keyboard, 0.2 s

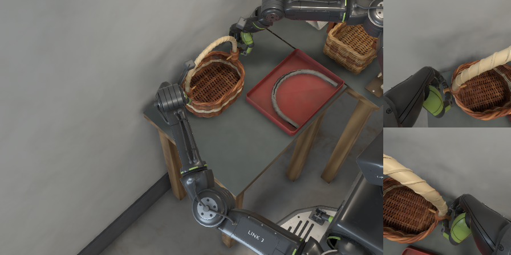R 93 1237 926, -5 93 -37, -62 26 74, 2, tips 19 34 107, 19 57 107, 6 45 62, -10 43 56, -22 42 51. L -83 1234 758, 46 87 20, 74 -25 -62, 2, tips 18 -34 106, 19 -56 108, 6 -45 62, -10 -43 56, -22 -42 51. Camera 2088, -4 88 47, 100 5 0

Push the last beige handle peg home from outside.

R> x2 thumb 0 -1 0 index 0 1 0 L> x2 thumb -1 2 1
